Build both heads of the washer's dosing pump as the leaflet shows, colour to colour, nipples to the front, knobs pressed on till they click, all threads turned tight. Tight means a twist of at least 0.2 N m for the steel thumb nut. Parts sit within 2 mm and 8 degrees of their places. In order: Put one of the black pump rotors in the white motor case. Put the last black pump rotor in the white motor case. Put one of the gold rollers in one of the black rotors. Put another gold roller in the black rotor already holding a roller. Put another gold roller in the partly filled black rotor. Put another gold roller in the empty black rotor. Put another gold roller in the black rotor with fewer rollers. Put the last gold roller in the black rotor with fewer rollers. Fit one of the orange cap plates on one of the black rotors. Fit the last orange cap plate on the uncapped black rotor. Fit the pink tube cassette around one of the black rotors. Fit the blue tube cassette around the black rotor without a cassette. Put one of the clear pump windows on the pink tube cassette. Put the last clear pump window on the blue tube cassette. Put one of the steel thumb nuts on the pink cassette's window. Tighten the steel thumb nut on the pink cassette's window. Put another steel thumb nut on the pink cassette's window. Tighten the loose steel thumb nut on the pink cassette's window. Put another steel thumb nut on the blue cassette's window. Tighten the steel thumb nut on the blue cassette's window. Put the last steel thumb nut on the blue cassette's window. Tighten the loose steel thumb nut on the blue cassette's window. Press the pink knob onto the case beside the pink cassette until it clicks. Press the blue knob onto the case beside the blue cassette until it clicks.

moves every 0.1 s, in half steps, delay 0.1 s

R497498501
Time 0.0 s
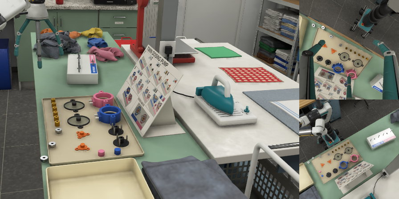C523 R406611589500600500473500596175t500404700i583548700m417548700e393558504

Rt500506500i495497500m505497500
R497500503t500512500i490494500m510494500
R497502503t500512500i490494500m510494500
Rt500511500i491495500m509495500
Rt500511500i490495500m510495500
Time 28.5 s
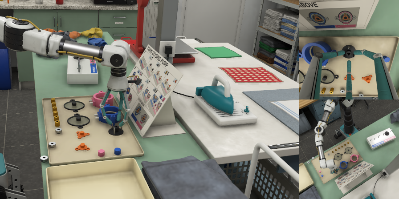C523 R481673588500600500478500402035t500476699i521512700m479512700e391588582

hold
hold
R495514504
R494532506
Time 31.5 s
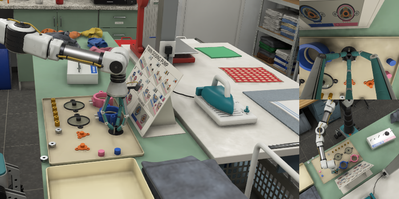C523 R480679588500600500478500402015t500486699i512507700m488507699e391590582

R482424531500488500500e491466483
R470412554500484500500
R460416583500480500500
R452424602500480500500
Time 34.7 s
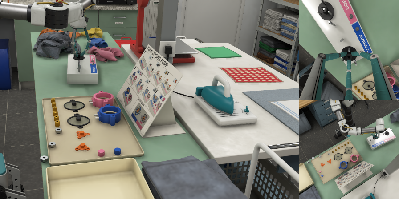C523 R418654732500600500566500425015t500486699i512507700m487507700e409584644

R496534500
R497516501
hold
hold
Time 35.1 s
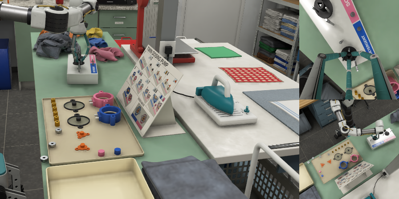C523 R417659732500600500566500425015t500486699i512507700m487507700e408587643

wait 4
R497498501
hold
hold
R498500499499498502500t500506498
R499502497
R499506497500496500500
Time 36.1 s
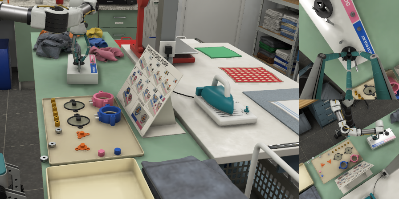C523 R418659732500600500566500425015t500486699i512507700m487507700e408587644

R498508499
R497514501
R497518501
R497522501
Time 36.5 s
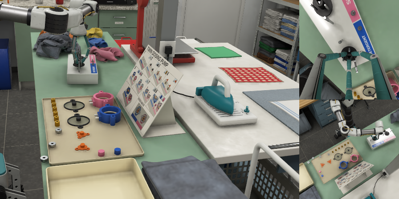C523 R418662732500600500567500426015t500486699i512507700m487507700e408588643

R497520501
R497516501
R497512501
hold
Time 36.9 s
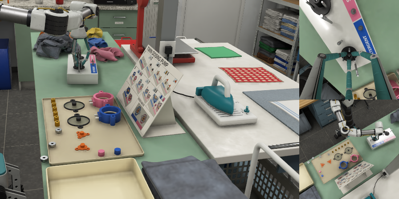C523 R418665732500600500567500426015t500486699i512507700m487507700e408590643

hold
hold
Rt500504499i495497498m506497498
Rt500501499i498499499m502499499
Rt500499500i501500500m499500500
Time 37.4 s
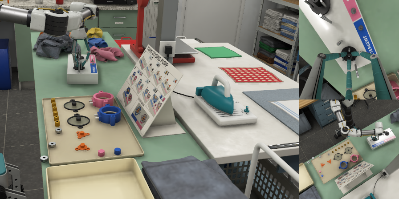C523 R418665732500600500567500426016t500486699i512507700m487507700e408590643

Rt500499500i501501500m499501500
Rt500498500i501501500m498501500
Rt500498500i502501500m498501500
Rt500495500i505503500m495503500
Rt500495500i505503500m495503500
hold
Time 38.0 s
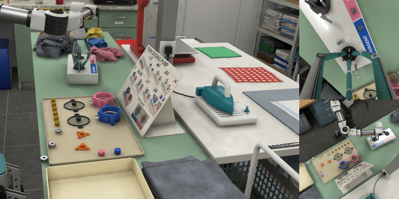C523 R418665732500600500567500426027t500480699i517510700m483510700e408590643

hold
R497494501
R497480501
R497462501
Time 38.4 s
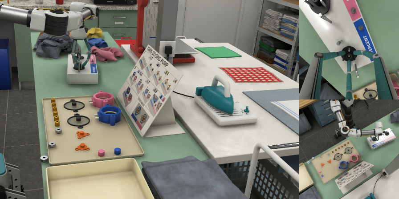C523 R418665732500600500567500426032t500478699i519511700m480511700e408590643

R497436501
R498418496500502500500
R503416483500510500500
R509430461499518502500
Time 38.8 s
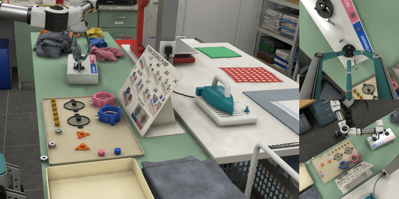C523 R418653731500600501566500425032t500478699i519511700m480511700e409584642

R520454431498526499500
R526476404500528500500
R527494383500530500500
R521508373499530502500
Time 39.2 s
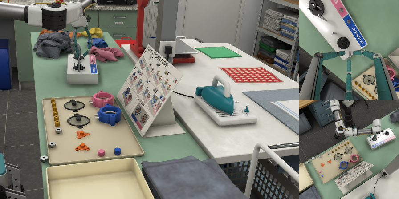C523 R422648717500600501554500416032t500478699i519511700m480511700e409582628

R511516370497530501500
R499524372497530501500
R486528374498530499500
R475530376500530500500
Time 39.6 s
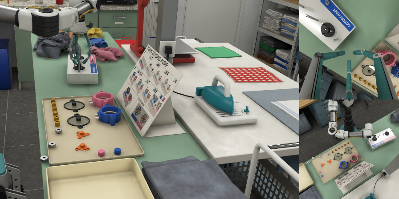C523 R423651695500600500538500407032t500478699i519511700m480511700e405584608

R464532379500530500500
R456534381499528502500
R448538386499528502500
R444542390499530502500
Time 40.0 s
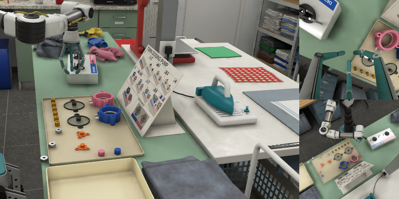C523 R417658674500600500521500402032t500478699i519511700m480511700e395585588

R439548395499530502500
R437552398499530502500
R440558409500530500500
R446560422500530500500
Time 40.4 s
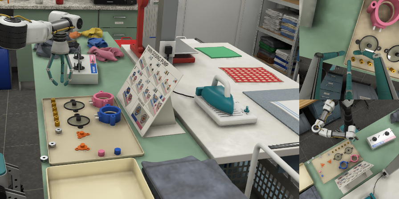C523 R407667656500600501504501400032t500478699i519511700m480511700e383585571

R462558445498530499500
R477548468499528502500
R489530487499520502500
hold
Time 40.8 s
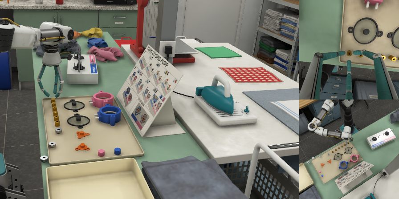C523 R403676649500600500487500401032t500478699i519511700m480511700e377586566

R496502500
hold
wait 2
R498512503
R499524506
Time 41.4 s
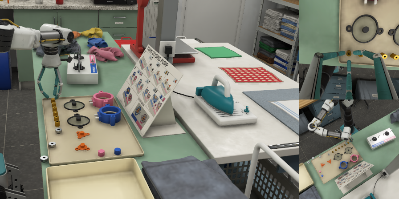C523 R402676649499600500486500401032t500478699i519511700m480511700e377586566

R499530506
R500524504e503500502
hold
hold
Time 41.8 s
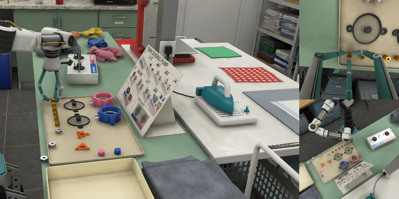C523 R402681649499600500486500401032t500478699i519511700m480511700e379587567

hold
hold
Rt500502501i497498500m503499500
Rt500504501i495497500m505497500
Rt500505500i495497500
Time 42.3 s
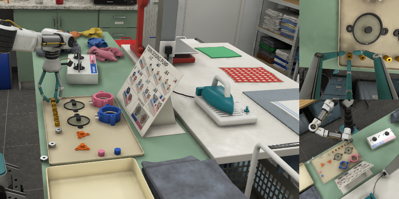C523 R403681649500600500486500401028t500479700i518510700m482510700e379587567

Rt500506500i495497500m505497500
Rt500506500i495497500m505497500
Rt500505500i495497500m501500500
Rt500502499i497499499m503499499
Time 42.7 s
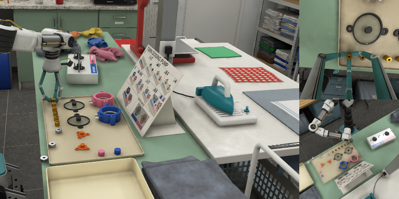C523 R403681649499600500486500401017t500486700i513507700m486508700e379587567

Rt500505498i493496497m507496497
R497494501
R498476503
R499450509
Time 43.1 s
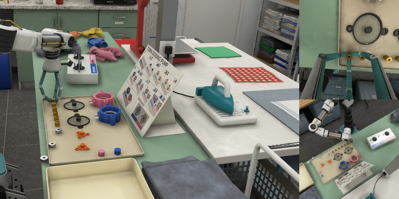C523 R403681649499600500486500401015t500487700i512507700m487507700e379586567

R504424528501502498500
R513408549498504499500
R519408578500506500500
R527416597
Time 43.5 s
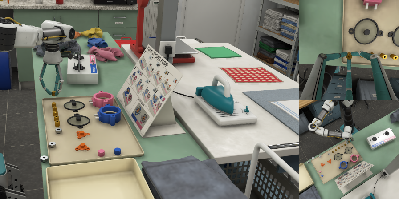C523 R404669654500600500485500401015t500487700i512507700m487507700e383585571

R527428611500506500500
R526436617
R526444622498506499500e571490609
R527450625e564488609
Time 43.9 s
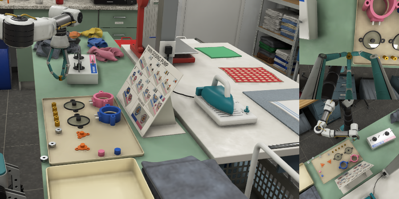C523 R409657672500600500482500402015t500487700i512507700m487507700e396585588

R524454625500506500500
R520458628501506498500
R515462629501506498500
R511464632501506498500
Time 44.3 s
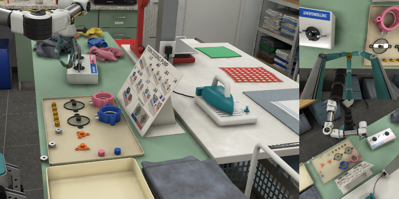C523 R414650694499600500478500402015t500487700i512507700m487507700e405583609

R506468631
R501470633501506498500
R496474634
R491476634501506498500
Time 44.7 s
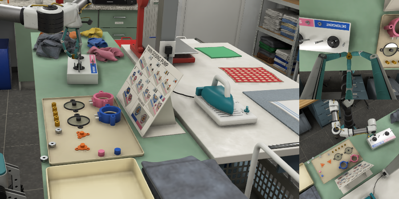C523 R415645716499600500475500403015t500487700i512507700m487507700e409581632

R484480634
R479484634501506498500
R475488634501506498500
R470492633501506498500
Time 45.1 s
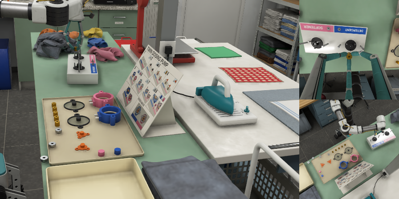C523 R413642739499600499472499404015t500487700i512507700m487507700e408579654

R467498631501506498500
R464506629
R463520622501506498500
R463532610
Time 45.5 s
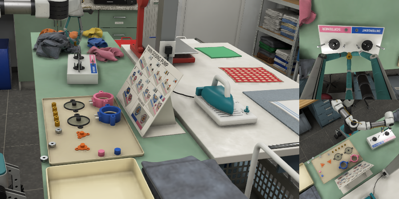C523 R408642761499600499469499405015t500487700i512507700m487507700e401578676

R470552582501504498500
R480566553503504499500
R491568523
R498556508
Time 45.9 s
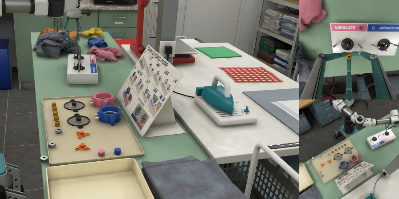C523 R404651775499600499467499406015t500487700i512507700m487507700e395583687

R497534501
R497514501501500498500
Rm506497498
hold
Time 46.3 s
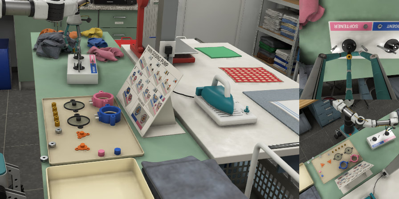C523 R404657775500600500466500406015t500487700i512507700m487507700e395585686

hold
R497500501
R499504502
R499508502
R499510502
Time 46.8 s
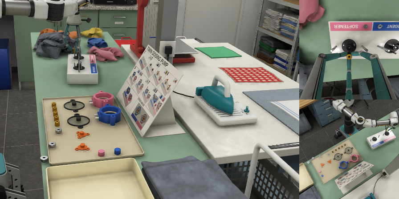C523 R404658775500600500466500406015t500487700i512507700m487507700e395585686

R497510501
R497510501
hold
hold
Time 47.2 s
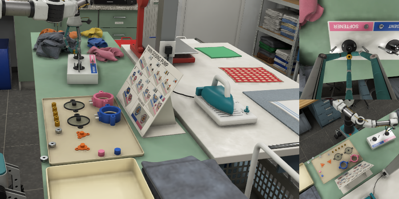C523 R404660775500600500466500406015t500487700i512507700m487507700e395586687

hold
hold
R496506500
R494514499
R494522499
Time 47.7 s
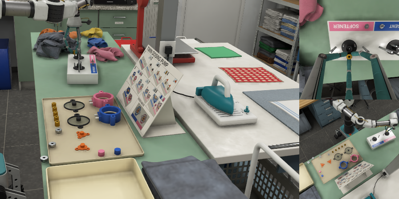C523 R404661775500600500466500406015t500487700i512507700m487507700e395587686

R496522500
R497520501
R497514501
hold
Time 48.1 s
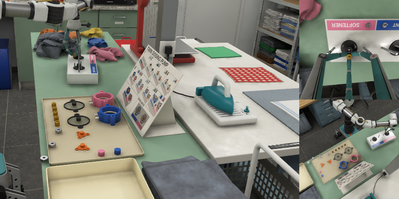C523 R404665775500600500466500406015t500487700i512507700m487507700e395589686

hold
R497500501
hold
hold
